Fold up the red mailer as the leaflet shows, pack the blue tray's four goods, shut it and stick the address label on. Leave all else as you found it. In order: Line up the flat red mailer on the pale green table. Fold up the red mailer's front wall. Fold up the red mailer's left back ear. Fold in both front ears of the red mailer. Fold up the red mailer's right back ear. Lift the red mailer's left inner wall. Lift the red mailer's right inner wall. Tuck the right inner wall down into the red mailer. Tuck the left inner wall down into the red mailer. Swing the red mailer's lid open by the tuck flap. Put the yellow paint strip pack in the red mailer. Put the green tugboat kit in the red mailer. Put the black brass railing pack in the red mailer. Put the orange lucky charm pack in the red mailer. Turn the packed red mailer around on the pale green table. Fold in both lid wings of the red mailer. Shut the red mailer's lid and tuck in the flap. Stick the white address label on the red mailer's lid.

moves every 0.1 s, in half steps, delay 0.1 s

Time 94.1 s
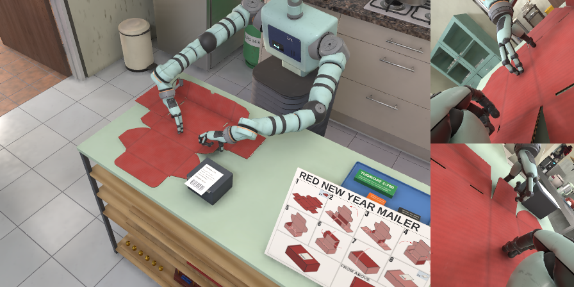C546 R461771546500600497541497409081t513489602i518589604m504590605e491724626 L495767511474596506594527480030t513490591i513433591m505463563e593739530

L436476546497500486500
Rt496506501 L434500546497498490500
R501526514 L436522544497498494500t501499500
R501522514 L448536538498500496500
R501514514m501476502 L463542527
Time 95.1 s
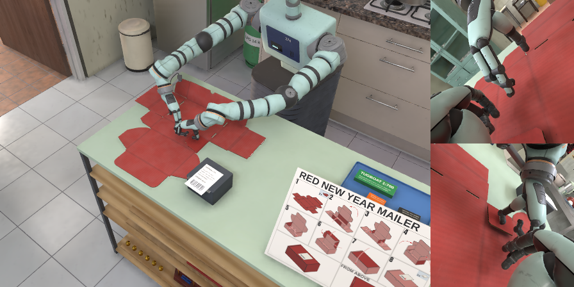C546 R460764547500600499541500409075t510492604i518589604m505570608e488723629 L473769525485599504597515479028t513489591i513433591m505463563e571731542

Rm499516498 L534432483
L532436483e520470478
L523450488t500501500
L512470495
L504488502
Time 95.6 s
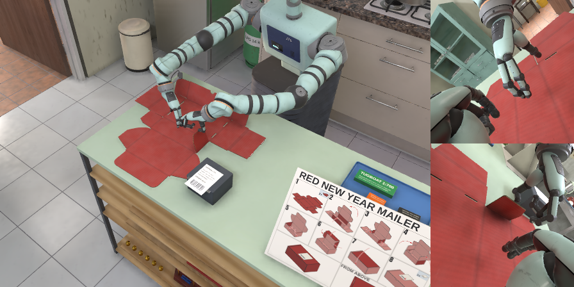C546 R461763547500600500541500409081t512489603i518589604m504589606e489722629 L480754521485599504597516479028t513489590i513433591m505463563e577725536

hold
hold
hold
L504498502
L506498505
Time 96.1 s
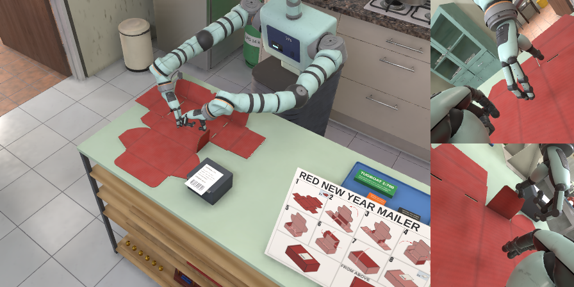C546 R461763547500600500541500409081t512489603i518589604m504589606e489722629 L480754521485599504597516479029t513489590i513433591m505463563e577725536

L508498505
L508498505
hold
hold
hold
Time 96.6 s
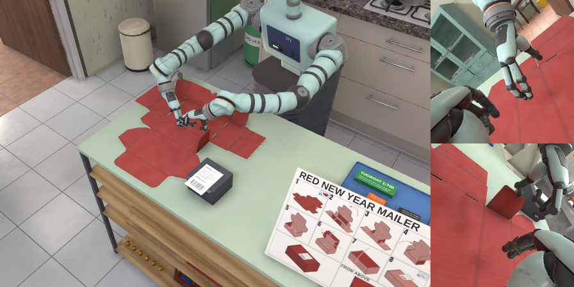C546 R461763547500600500541500409081t512489603i518589604m504589606e489723629 L481754521485599504597516479029t513489590i513433591m505463563e578725536

Rm500499500
Ri498500500m499484498
Ri496500500m500459485
Ri496500500m501454469
Ri497500500m502467464
Rm501486474
hold
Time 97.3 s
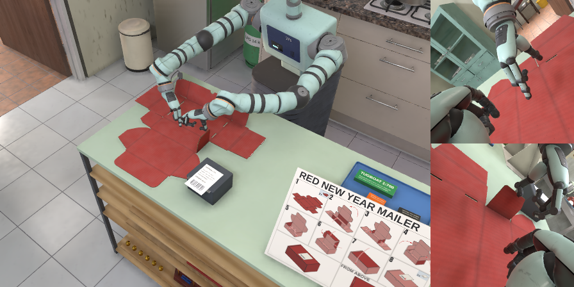C546 R461763547500600500541500409062t512489603i514589604m504540577e489723629 L481754521485599504597516479029t513489590i513433591m505463563e578725536

Rm500498494
Rm500500496
R505488509t500506501i499495501 L509496507500498500500t501495500i501505500
R505474509t501509500i500490498 L519494514500494500500
R504458520498506500500t500511495i500487493 L536492523500486500500i501505500
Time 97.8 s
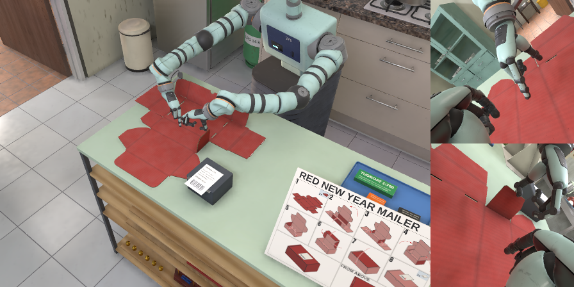C546 R461763547500600500541500409058t513491604i513587604m505536563e488723629 L481754522485599504597515480028t513488590i513434591m505463563e579726535

R503444538498514500500t500513488i500487486 L553492533500480498500t500497500i500504500
R498448562496520498500t500511487i500489489 L565492542500476496500t500498500
R495458582494528497500t501511491i501490494e441526601 L570492546502474496500
R494468590494532497500t501511496i501491499 L572492547502472496500t500498500
R496474588496530496500t501509499i501495500 L570492546503472494500t500497499i501505499m500500499
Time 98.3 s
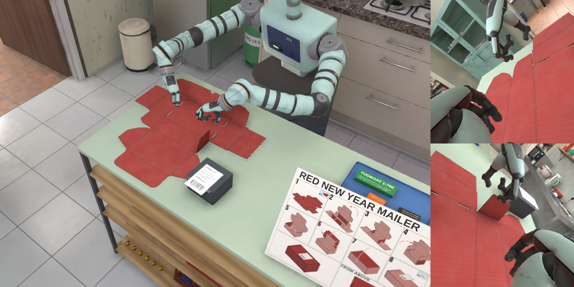C546 R460750559499600497526497404029t513510592i513566592m505537562e475728648 L496753530486599501599514499019t513483590i514440591m505463563e597726526

R501482574498526496500t500504500i500496500 L570492544503474494500t500499500i500500501m500501500
R505492559498520498500t500501500 L572494545500474496500t501497499i501504499m500500499
R508500549498516498500 L572494543500472496500t501501500i500498500m500500501
R510502545500514498500t500501500 L572492543503472494500m500500501
R510502543500514498500t500502499i501496499m500500499 L569492542503474494500t500501501i499497501m500500501
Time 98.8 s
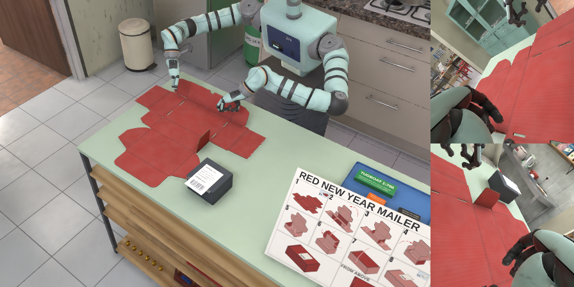C546 R461747577499600493504493400018t514517591i514560592m505537562e468730671 L515751542489599498596512525014t514480590i515443591m505463562e611721522

R510502543498514498500t500501500i500500499m501500500 L565492542501476494500
R508504543498514500500i500501500 L551492533501480494500m500500499
R508504543500512500500m500500501 L532494521500486496500
R510502541500514500500 L517496512
R510502541500514498500 L508496503500498498500
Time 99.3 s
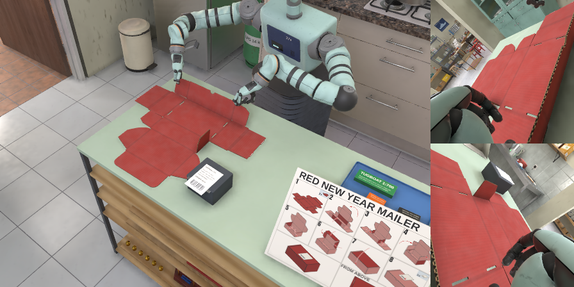C546 R463749589498600492490492401017t514519591i514560591m506537562e468731685 L530750551492600497589508544017t514481591i514440592m505463562e616715521

R509502539500512498500
R509502539500512500500 L502498502
R509502533500510500500
R506500523500508500500
R503498512
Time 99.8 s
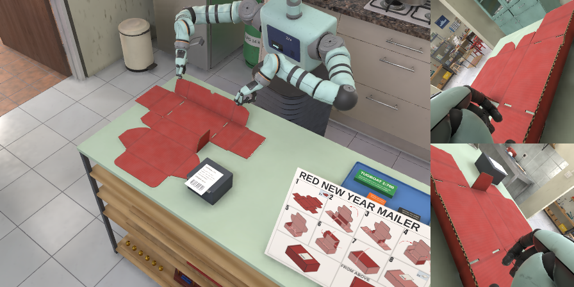C546 R465750599498600492478491403017t514519591i514560591m505537563e469729697 L531750552493600497589508545017t514481591i514440592m505463562e616715521

hold
R502498500500500500500
hold
R504496500
hold
hold
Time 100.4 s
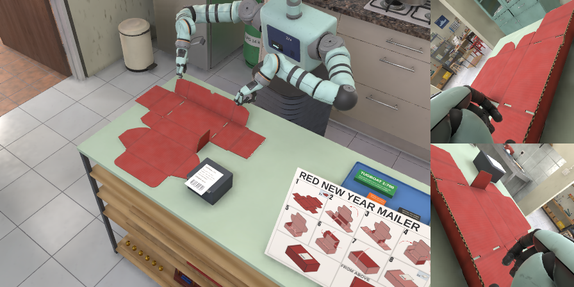C546 R465750601498600492476491403017t514519591i514560591m505537563e469728698 L531750552493600497589508545017t514481591i514440592m505463562e616715521

L500496500
hold
hold
R502498502 L502498502
R500508502 L502506504500498500500
R500522504 L501518506500494500500
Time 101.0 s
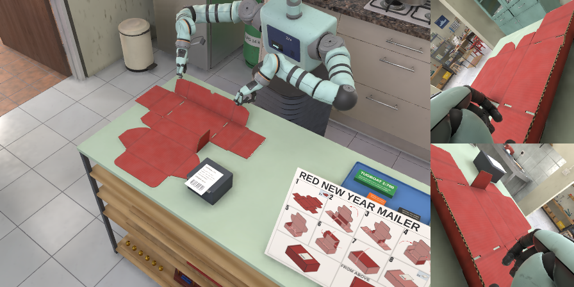C546 R465750601498600492476491403017t514519591i514560591m505537563e469728698 L531750552493600497589508545017t514481591i514440592m505463562e616715521

R500536504 L503532506500492502500
R500542504t500503500i500497500 L503542506500492502500t500497500i500503500
R500530502t501505499i501495500 L501534506500492500500t501495500i501505500
R500514502 L502522504500494500500i501505500
Rt500503500i500495500 L502508502t500497500i501505500
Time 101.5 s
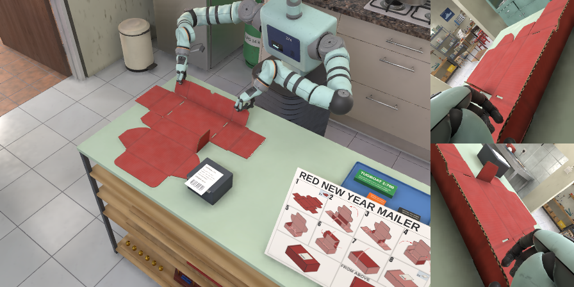C546 R464760601498600492476491403012t514522590i515556592m505537563e470733700 L531759553493600496585508551012t515478591i514443592m505463562e614720521

Rt500502500i500495500 L504500502i501505500
Ri500495500 Lt500499500i500505500
Rt500502500i501495500 Lt500498500i500505500
Rt500503500i501495500 Lt500497500i500505500
Rt500503500i500495500 Lt500497500i501505500
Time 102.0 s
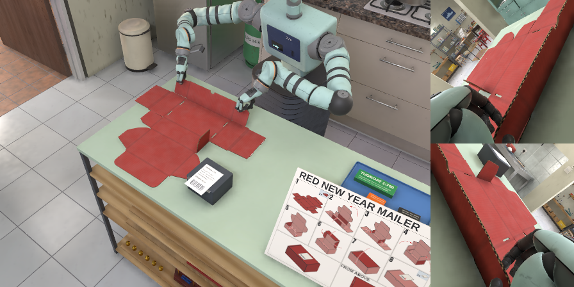C546 R464760601498600492476491403005t514525590i515550592m505537563e470734700 L531760553493600496585508552005t515474591i515451592m505464562e614721521

Rt500503500i500495500 Lt500497500i501505500
Rt500503500i500495500 Lt500496499i501505499
Rt500501500i500498500 Lt500498499i500501499
R506498503t500502498i500497498m500500499 Lt500498498i500503498
R518498504500504500500t500505497i501495496m500500497 Lt500495497i501506496m500500498
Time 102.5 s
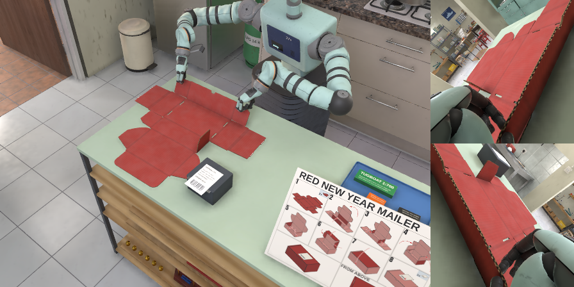C546 R465760602498600492476491403001t515527591i516545593m505537563e470734700 L531760553493600496585508552000t515472591i516454592m505464562e613721521

R530498505500508500500t501508496i502493495 L504498500t501493496i502508495m500500497
R542496506500510500500m500500497 L511498493500506500500
R550496504500512500500t502509496i501494497m500500497 L517498485500510500500t501492497m500500497
R552498505500512500500 L526498478500514500500i498507497
R552498505500512498500m500500497 L531500473500518500500m500500497
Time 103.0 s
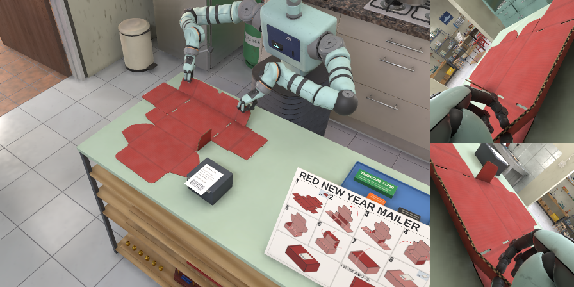C546 R474760603497600491468491406000t514528590i517543591m505537558e470733700 L533760551492600496588508548000t514472590i519456591m505463558e618721521

R550498504502512500500e498510482 L531498471500518500500t502492496
R548498504502510500500 L531498473500518500500
R532494501502500500500m500500498 L520496476500524498500t502491495i501505497m500500498
R516492495502486498500 L506492480500530498500
R501492488504474498500 L493492485500532496500
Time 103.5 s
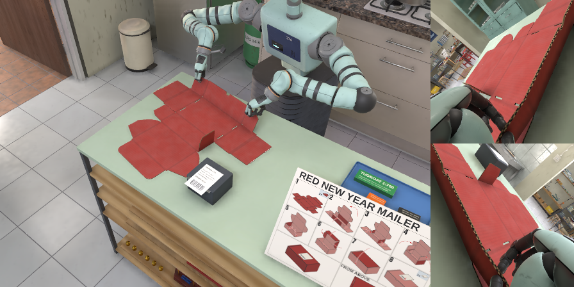C546 R485759603496600492463491408000t516528591i517543591m505537555e470734697 L540760544492600498595508529000t516472591i516457591m505463555e633718522

R491490483504466498500m500501498 L487490491500534496500t500492496m500499498
R492490481502462498500 L482490494500538498500
R496490482502462500500 L480490496500538498500
R500490482504462500500 L482490500500536496500
R500490482504464500500 L482490504500536496500
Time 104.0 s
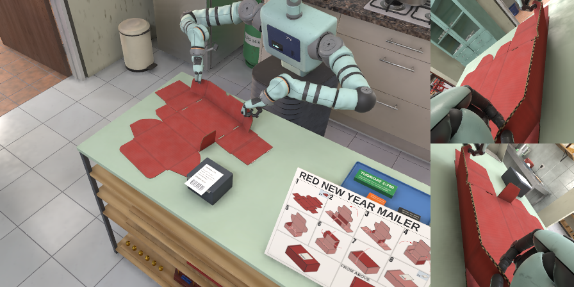C546 R483758598499600495495495400000t516529590i517543591m505538553e469734694 L535758541495600500600505495000t516470590i516457591m505462553e633717522

R502490482502464500500 L481490506500538498500i501507497
R504492482502464500500 L481492506498538498500
R508492481502464500500 L483494509498536498500
R508494483502464502500t501507497i500494497 L483494511498536498500
R510494483504464502500 L483494513498536496500
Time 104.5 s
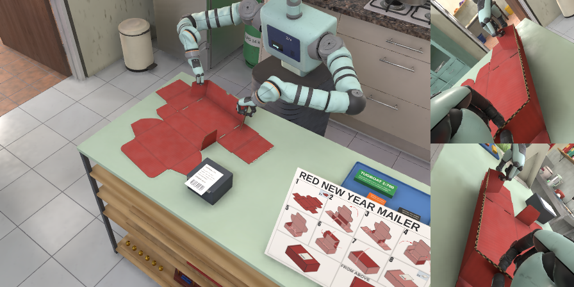C546 R484756593501600498529497404000t515530589i517542591m505538553e469734686 L530757543498600501592502461000t515470590i516458591m505462553e625719521

R514494483504464502500e502508454 L485494513498536496500
R516496483502464500500 L487496515498536498500
R515496485500464500500 L486498519500534500500
R515496489500472502500 L490498517500528500500
R513498493500480502500 L495498512500518500500
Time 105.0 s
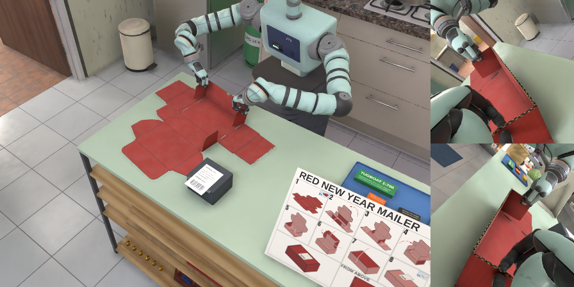C546 R487756588500600500562500421000t514530590i516542591m505538553e469735674 L525756547500600501572501431000t515470590i516458592m505462553e612723522

R508496497500490500500 L497496506500508500500
hold
L502498502498500500500
hold
Rt502506497i501496497 Lt501494498i501505497
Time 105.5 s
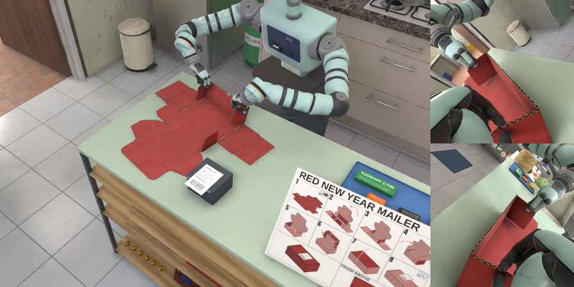C546 R488756587500600500565500424000t514530590i516542591m505538553e469735672 L525756547500600500569500428000t514470590i516458592m505462553e611723522

Rt500502499i500498499 Lt500498499i500502499
Rt500499500i500501500 Lt500501500i500499500
Rt500498500 Lt500502500
Rt500498500i500502500 Lt500502500i500498500
Rt500498500i499503500 Lt500503500i499497500
Rt500495500i499508500m500500501 Lt500506500i499492500m500500501
Rt499489500i498514500m500500502 Lt499512501i498486500m500501505
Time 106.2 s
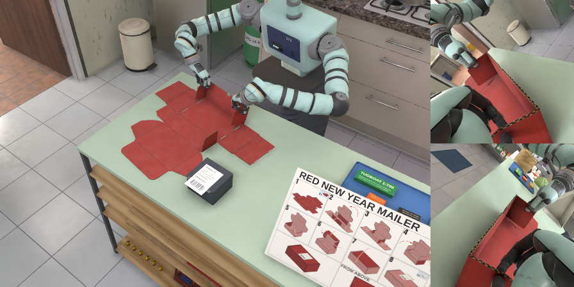C546 R488756587500600500565500424002t514527590i516545591m505538553e469735672 L525756547500600500569500428003t514474590i516455592m505462553e611723522

Rt499482499i498517500m500499506 Lt499517500i498483500m500500505
Rt498485498m500498506 Lt497515499m500500505
Rt499488498m500499506 Lt498512498m500500505
Rm500500504 Lt499507498
Rt500496498 Lt501504498m500500503
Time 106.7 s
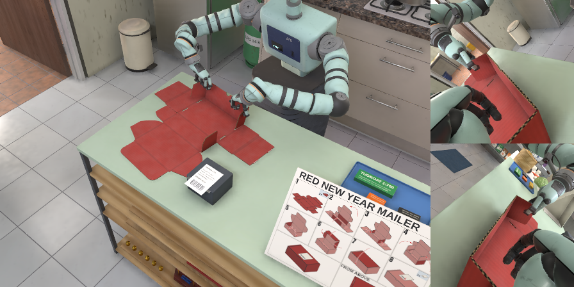C546 R488756587500600500565500424027t513509591i514563591m505536559e469735672 L525756547500600500569500428029t512492591i514437592m505463559e611723522

Lt502501498
Rt501500497m500500501 Lt502500497
Rt501501497 Lt501499497
Rt501502497 Lt501498497
hold
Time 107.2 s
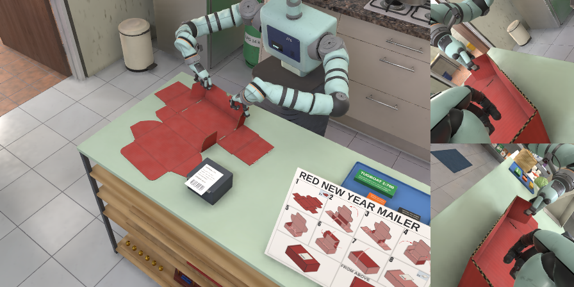C546 R488756587500600500565500424029t513508591i514563591m505536562e469735672 L525756547500600500569500428030t513492591i513437592m505463562e611723522

Rt501501497 Lt501499497
hold
hold
Lt500501498
hold
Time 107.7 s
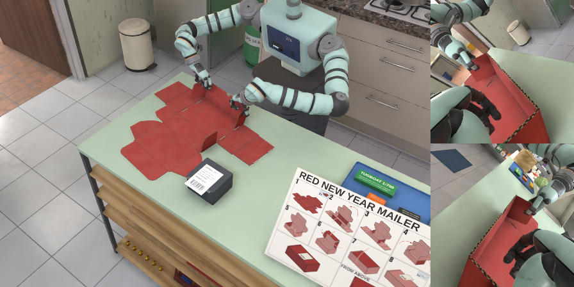C546 R488756587500600500565500424025t514512590i514563591m505536562e469735672 L525756547500600500569500428026t514488590i513437592m505463562e611723522

Rt499498498
hold
hold
Lt499502498
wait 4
Rt500498499
Lt500502499
hold
hold
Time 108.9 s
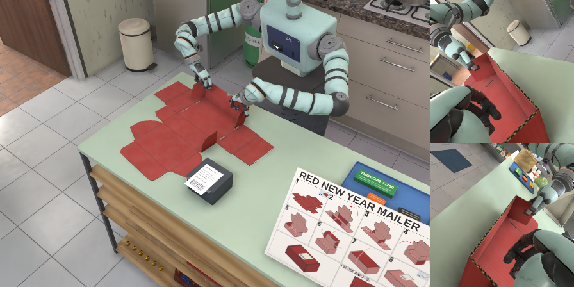C546 R488756587500600500565500424025t513512590i514563591m505536562e469735672 L525756547500600500569500428026t513488590i513437592m505463562e611723522

Rt501498499
hold
hold
Rt501499498
hold
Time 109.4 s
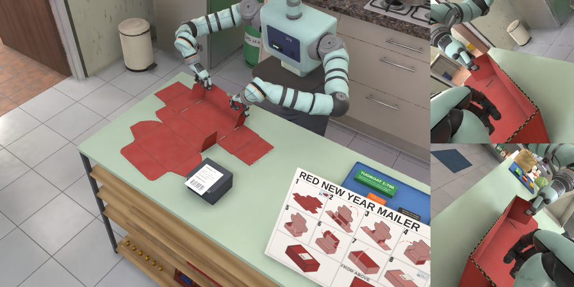C546 R488756587500600500565500424026t514511590i514563591m505536562e469735672 L525756547500600500569500428026t513489590i513437592m505463562e611723522

Rt501499498
Rt501499498
hold
hold
hold
Lt501501499
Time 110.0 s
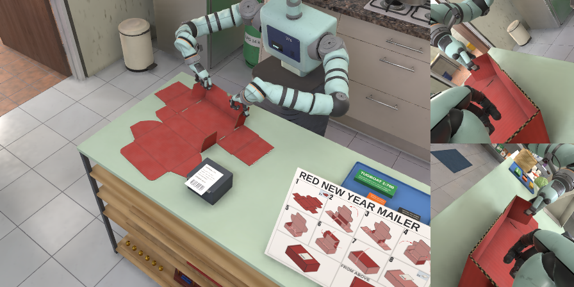C546 R488756587500600500565500424025t516512590i514563591m505536562e469735672 L525756547500600500569500428027t514489590i513437592m505463562e611723522

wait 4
Lt501500499
hold
hold
R502494502 L502492502
R502486502t499495500i500504500 L502486502t499504500i499496500
R502472502500504500500t500493501 L504472500500496500500t501506501
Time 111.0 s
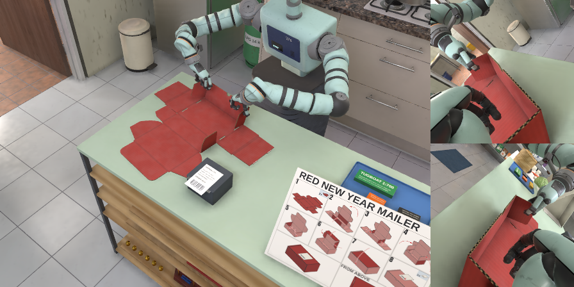C546 R488756588500600500565500424025t516512590i514563591m505536562e469735672 L525756547500600500569500428026t515488590i513437592m505463562e611723522

R501464506500510500500 L506462501500490500500t502506501
R501468512500518500500t501495500 L512468501500480500500t503504500
R501478516500528500500t498500500 L516480501500472500500t499500501
R502490520500534500500t497504499 L518490502500466500500t497497500
R502496522500536500500t497506499 L520496500500464500500t496495499
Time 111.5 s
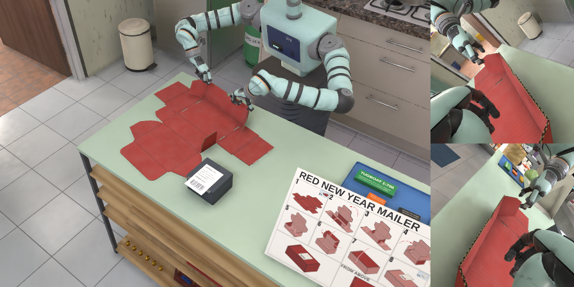C546 R488749589500600500554500416034t515505591i514567591m505536562e468730676 L527749547500600500579500439034t517494592i513433592m505463562e615718521

R502498520500538500500 L522498500500462500500
R502500520500538500500 L522498500500462500500
R502500522500536500500t500501500 L520498500500464500500
R500498522500536500500e500494522 L520500500500464500500
R500498520500538500500 L520500500500462500500
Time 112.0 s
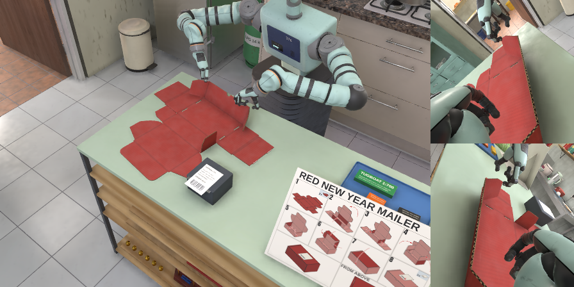C546 R488749595500600500521500402028t513511591i514567591m505536562e467727686 L532749547500600500596500471029t513489591i513433592m505463562e625713521

R502500520500538500500 L522498500500462500500
R502500520500538500500 L522498500500462500500
R502498520500538500500 L520498500500462500500
R502498522502536500500 L520500500500464500500
R500498522500536500500 L522500500500464500500
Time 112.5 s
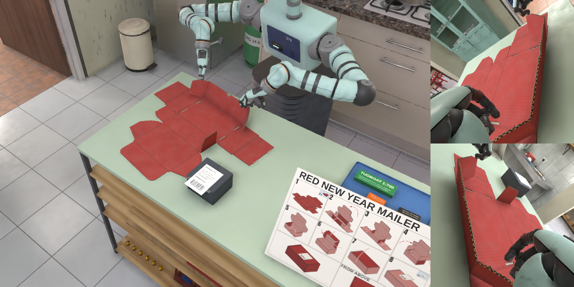C546 R488750601500600500480500402028t513511591i514567591m505536562e467722692 L538750546500600500599500510029t513489591i513433592m505463562e632708522

R500500520500538500500 L520498502500462498500
R500498520500538500500 L520498502500462498500
R502498520500536500500 L520498500500464500500
R502498518500532500500 L518498500500466500500
R501498514500524500500 L514498501500474500500
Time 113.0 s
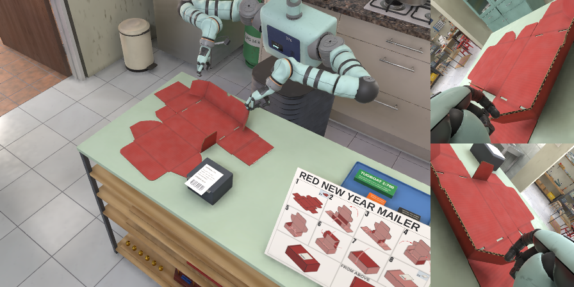C546 R488750606500600500451499413028t513511591i514567591m505536562e467718693 L543750546500600500591500541029t513489591i513433592m505463562e632706522

R501498508500516500500 L510498501500484500500
R502498504502508500500
hold
hold
R506510505 L505510507
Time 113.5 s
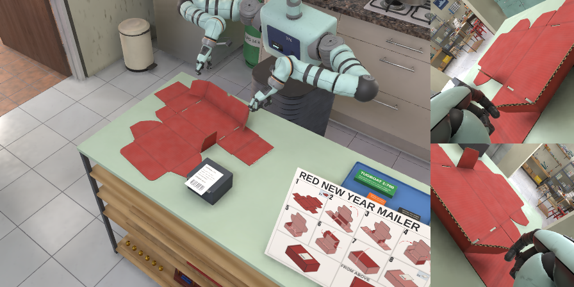C546 R488750608499600500439500421028t513511591i514567591m505536562e467716692 L545751545500600501585500553029t513489591i513433592m505463562e631705522

R507526507500498498500 L511524509500498500500
R508536505 L513534509
R506536499500498500500 L507536507500498500500
R502518482 L488518501500498500500
R495496463t501502500i500499500 L466496495t500498500i500501500
